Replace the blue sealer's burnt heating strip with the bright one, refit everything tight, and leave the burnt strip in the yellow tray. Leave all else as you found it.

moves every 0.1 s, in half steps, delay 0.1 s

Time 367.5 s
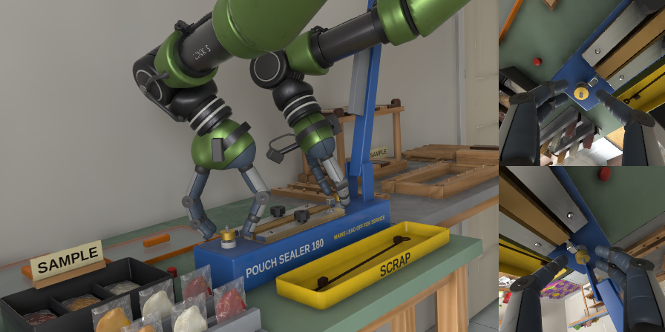C509 R535549474533591527480479596040t500471646i512528646m488528646e584463438 L489549434496600501599504484040t500529645i512472646m488472646e520468368

R531502537481434523500 L508506515503586508500
R518502546475422525500 L514502516505604509500
R496502553471414524500 L516500518507614509500
R481502541474426519500 L508498515505598507500
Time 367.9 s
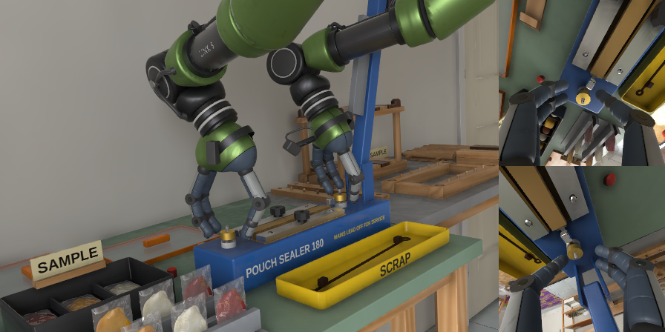C509 R538549479515595526455483588040t500471646i512528646m488528646e591466437 L489550436493600505585508449040t500529645i512472646m488472646e520467372

R472502518483450512500 L493500511503566506500
R476502489 L478500501
R488502469 L468502486
R491502459 L464500484
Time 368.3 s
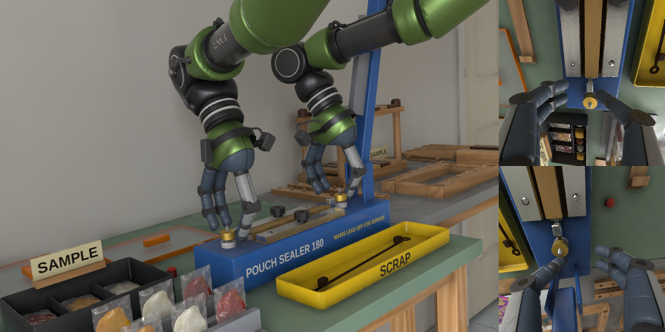C509 R535550484500598517430488570040t500471646i512528646m488528646e589465439 L489550438493599510556512418040t500529645i512472646m488472646e521466374

R481502456 L457500493
R473500459 L452500502t500495500
R473500463t500503499 L454502502t500493500
R495502478t500505499 L475502491t500491499
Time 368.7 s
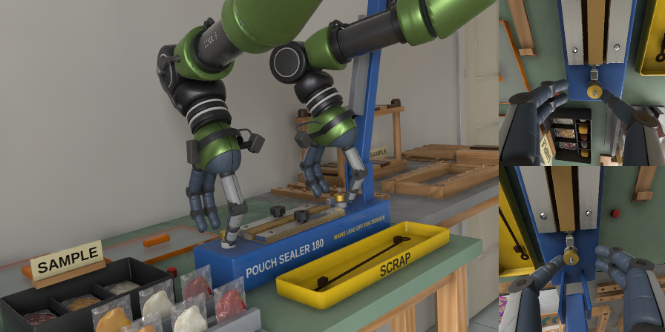C509 R533550478500598517429487569043t500467646i512528646m488528646e590465437 L484549436493599509554512417046t500535646i512472646m488472646e519466375

R530502500 L515502474t500491499
R546502531t500501500 L552502480t500497499
R533500556500500500500 L571500505t500501500
R507500558 L558500527t500503500
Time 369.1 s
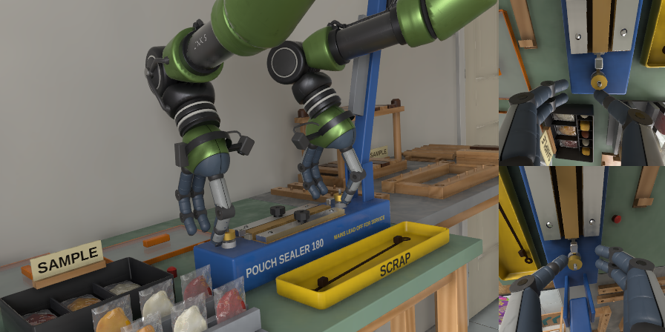C509 R534550477500599517429488570039t500471645i512528646m488528646e592467436 L482550434493599510555512417037t500526645i512472646m488472646e520467372

R486502534 L524500531
R480504502 L490504515
R489504475 L471504493
R491502461 L464502484
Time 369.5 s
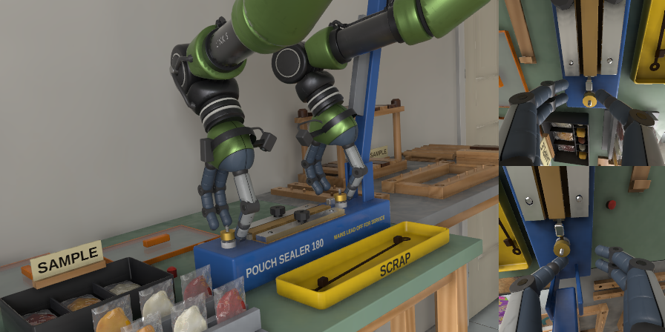C509 R535550483500599517429488570039t500471645i512528646m488528646e589465440 L489549438493599510555512417040t500529645i512472646m488472646e521466374

R483500456 L457500493502500500500
R473500457 L454500500t500495500
R473500461 L454502502t500493499
R495502478 L475502491t500491499
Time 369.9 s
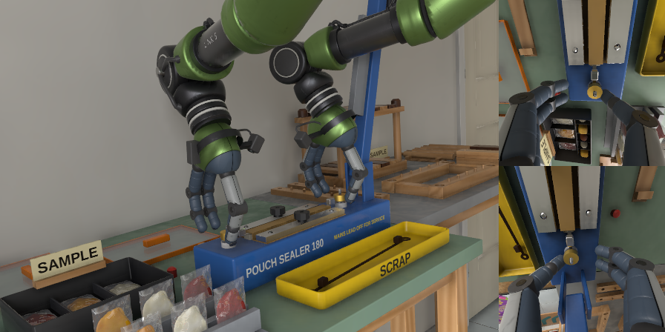C509 R534550478500598517429488569043t500468646i512528646m488528646e590465437 L484550436493599510555512417046t500535646i512472646m488472646e519466375

R531502502t500504499 L515502474t500491499
R546502531t500501500 L550500478t500497500
R533500556 L571500503t500501500
R507500556 L558498527
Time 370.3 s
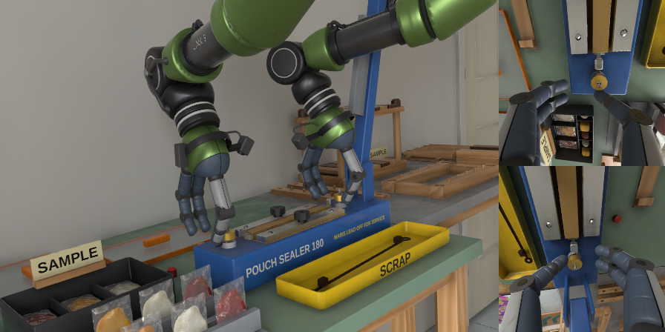C509 R534550477500599517429488569039t500471645i512528646m488528646e592466436 L482550434494599510555512417037t500526645i512472646m488472646e520467372

R486502534 L524502533t500502500
R480504502 L492504517
R489502475 L471504493
R491502461 L464502484
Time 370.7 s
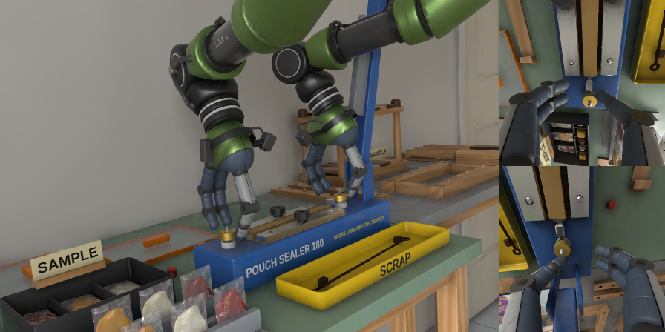C509 R535550483500599517429488570039t500471646i512528646m488528646e589465440 L489550438493599510555512417040t500529645i512472646m488472646e521466374

R481500456 L457500491
R473500457 L452500500
R473500461 L452502502t500493499
R495502478t500504499 L475502491t500491499
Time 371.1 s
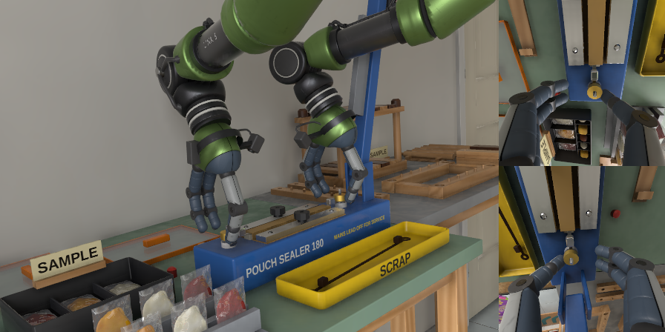C509 R533550478500598517429488569043t500468646i512528646m488528646e590465437 L484550436493599510555512417046t500535646i512472646m488472646e519466375

R531502502 L515502474t500491499
R546502531t500501500 L552500478t500497500
R533500556 L571500503t500501500
R507500558 L558500527
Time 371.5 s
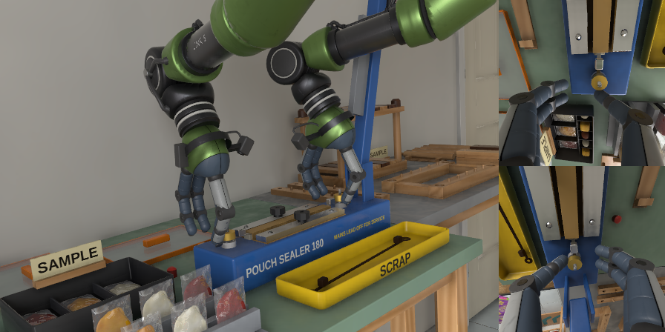C509 R534550477500598517429488569040t500471645i512528646m488528646e592466436 L482550434494599510555512417037t500527645i512472646m488472646e520467372

R486502534 L524502533t500502500
R482504502 L490504517
R489502475 L471502493
R491502461 L464502484
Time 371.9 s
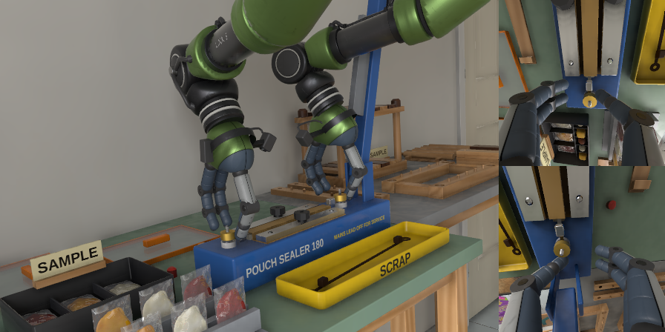C509 R535550483500599517429488570039t500471646i512528646m488528646e589465440 L489550438493599510555512417040t500529645i512472646m488472646e521466374

R481500456 L457500491
R473500457 L454500500t500495499
R473500461 L454502500t500493499
R495502478t500504499 L475502491t500491499
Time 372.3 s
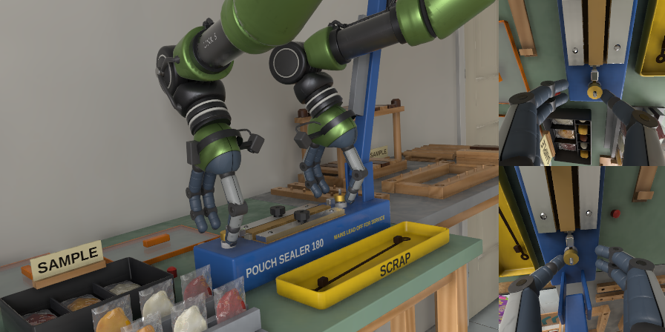C509 R533550478500598517429488569043t500468646i512528646m488528646e590465437 L484550436493599510555512417046t500535646i512472646m488472646e519466375

R531502502 L513502474t500490499
R546502531 L550500480t500496500
R533500556t500499500 L571500503t500501500
R512498561 L566500526
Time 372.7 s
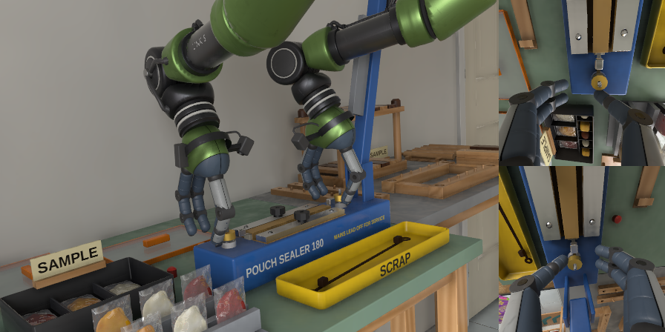C509 R534550477500598517429488569040t500471645i512528646m488528646e592466436 L482550434494599510555512417037t500526645i512472646m488472646e519467372

R498500547 L542502529t500503500
hold
Lt500501500
hold
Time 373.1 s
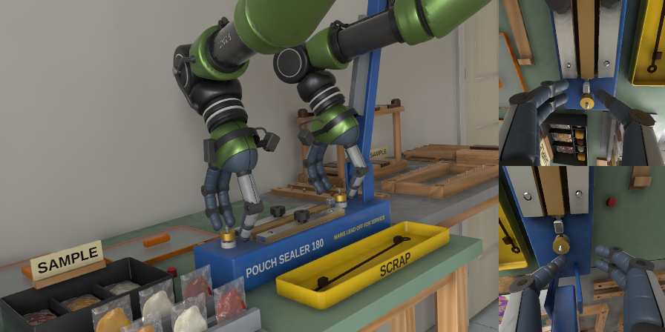C509 R536550485500599517429488570040t500471645i512528646m488528646e590465440 L491550438493599510555512417040t500529645i512472646m488472646e522467373

hold
hold
L502500498
R500502498 L498500500
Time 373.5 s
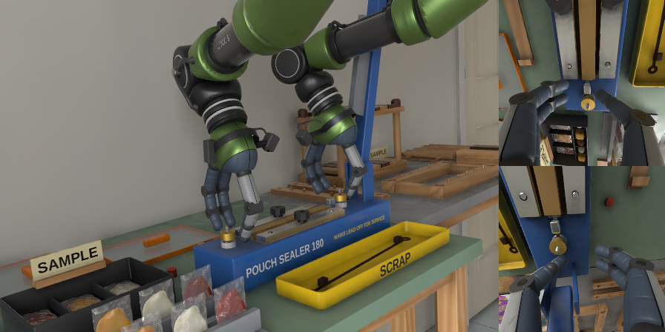C509 R535550485500598517429488570040t500471645i512528646m488528646e590465440 L491550438493599510555512417040t500529645i512472646m488472646e522467373

R491504493 L488502503
R486504484 L478502503
R490502469 L471502491
R495502460 L466502482
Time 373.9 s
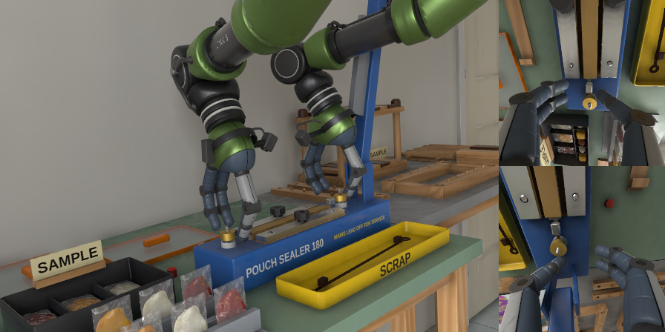C509 R535550484500598517429488570040t500471645i512528646m488528646e589465440 L489550438493599510555512417040t500529645i512472646m488472646e521466374

R488502455 L460500487
R475500457t500501500 L453500498t500496500
R471500461 L452500502t500494499
R482500468t500504500 L459502497t500492499
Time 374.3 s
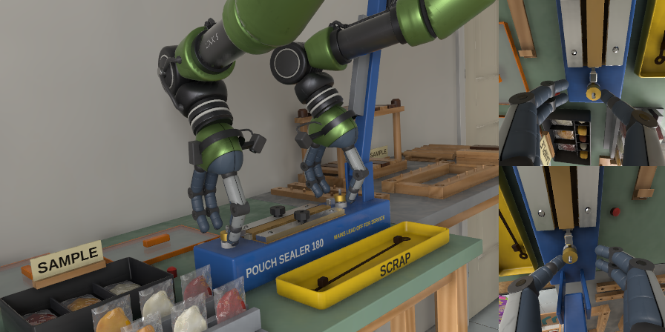C509 R534550478500598517429488569043t500468646i512528646m488528646e590465437 L485550436494599510555512417046t500535646i512472646m488472646e519466374

R513502490t500505499 L494502483t500490499
R544502515t500502500 L535502474
R544502547 L565500490t500499500
R522500562t500499500 L571500518t500502500
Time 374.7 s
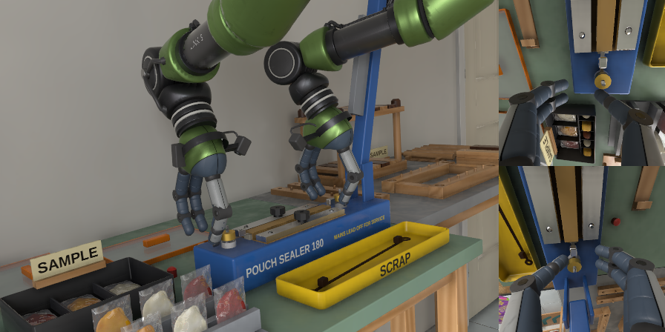C509 R533550476500598517429488569039t500472645i512528646m488528646e591466436 L481550435494599510555512417037t500526645i512472646m488472646e519466373

R496500547 L544500531t500503500
R480502521 L507502527t500502500
R482504488 L478504505
R490502467 L466504486
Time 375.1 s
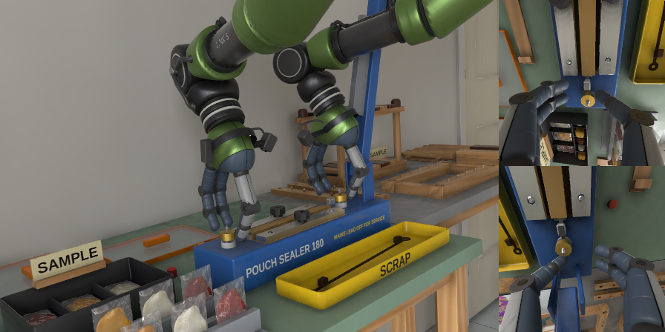C509 R535550483500599517429488570040t500471645i512528646m488528646e589465439 L489550438493599510555512417039t500529645i512472646m488472646e521466373

R489500457 L460502487
R476500455t500501500 L453500496t500496500
R473500459 L452500502
R482502468t500504499 L460502499t500492499
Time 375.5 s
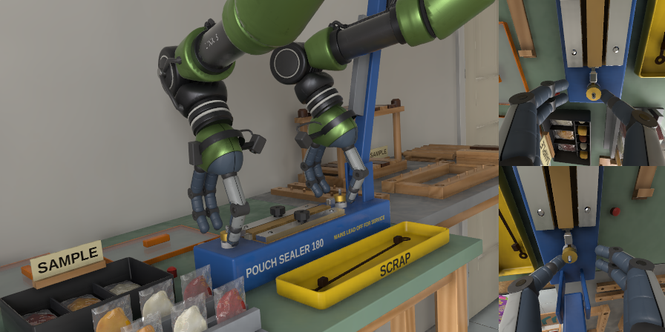C509 R534550479500598517429488569043t500468646i512528646m488528646e590465437 L485550436494599510555512417046t500535646i512472646m488472646e519466374

R513502490t500505499 L494502485t500491499
R542502515t500502500 L535502474t500493499
R542502545 L563500490t500499500
R522500562t500499500 L570498516t500502500
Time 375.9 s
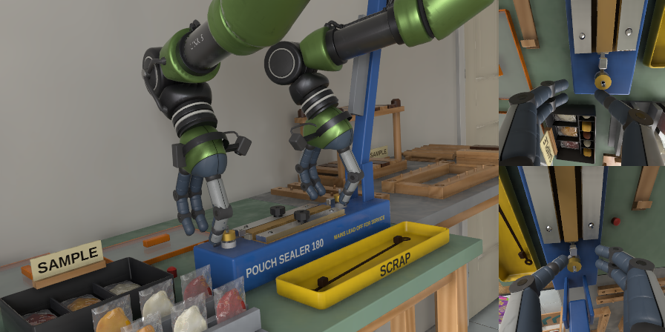C509 R533550476500598517429488569039t500472645i512528646m488528646e591466436 L481550435494599510555512417038t500527645i512472646m488472646e519466373

R496500547 L542500531
R482502520 L507502527t500502500
R484504486 L478504505t500501500
R490502467 L466504486
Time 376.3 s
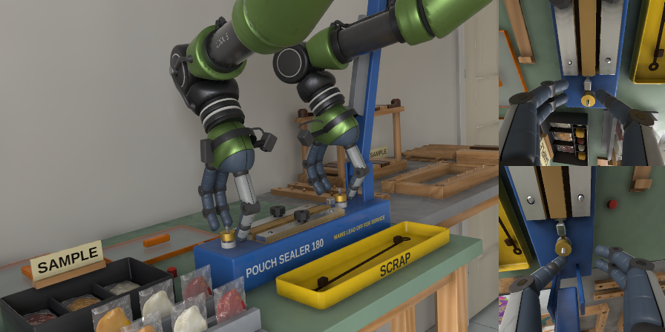C509 R535550483500599517429488570040t500471645i512528646m488528646e589465439 L489550438493599510555513417040t500529645i512472646m488472646e521466374

R487502457 L460502487
R477500457t500501500 L453500496
R473500459 L454500500t500494499
R482502468t500505500 L459502497t500491499
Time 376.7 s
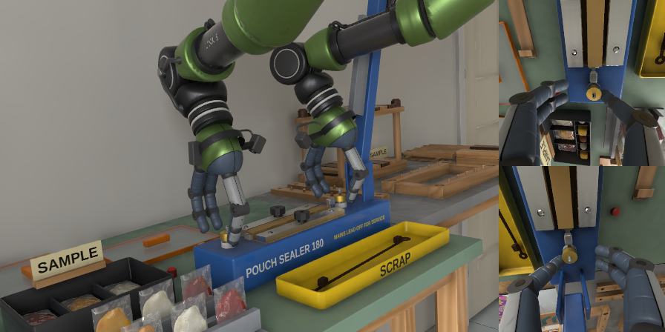C509 R534550479500598517429488569043t500467646i512528646m488528646e590465437 L485550436494599510555512417046t500535646i512472646m488472646e519466374

R513502490 L494502483t500490499
R542502515t500502500 L533502474t500492499
R542502545 L563500490t500499500
R522500562t500499500 L571500518t500503500
